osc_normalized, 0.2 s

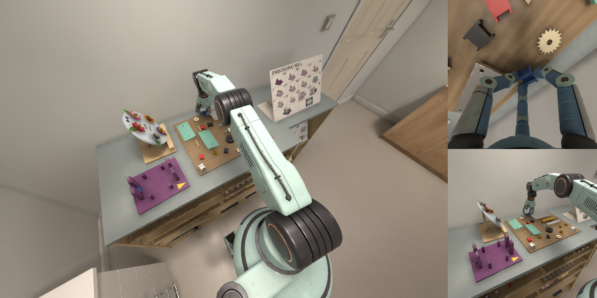R 734 -69 44, 17 -6 -98, 97 18 16, 21, tips 0 -13 147, 25 14 148, -12 7 147. Base. Camera 33 176 691, 50 -27 -82, -47 -88 0

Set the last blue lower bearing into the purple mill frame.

[0.001, 0.000, 0.102, 0.000, 0.000, 0.000, 0.90, 0.000, 0.000, 0.000, 0.000, 0.000, 0.000, 0.000, 0.000, 0.000, 0.000, 0.000, 0.000]
